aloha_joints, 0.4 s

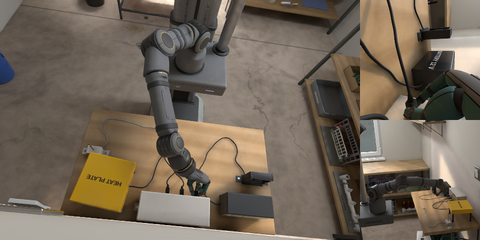R joints 39 62 59 72 -7 36 -114, 660 55 51, 62 1 -79, -2 100 0, 1, tips 18 30 104, 13 48 106, 6 38 53. Torso joints 497. Base. Camera 754 -69 751, -46 6 -89, -8 99 11
[0.682, 1.082, 1.029, 1.256, -0.121, 0.633, -1.983, 0.01, 0.018, 0.030, 0.104, 0.013, 0.048, 0.106, 0.006, 0.038, 0.053, 0.497, 0.000, 0.000, 0.000]

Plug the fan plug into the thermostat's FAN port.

[0.720, 1.053, 1.041, 1.334, -0.115, 0.583, -1.981, 0.00, 0.016, 0.056, 0.091, 0.019, 0.020, 0.091, 0.006, 0.038, 0.052, 0.497, 0.000, 0.000, 0.000]
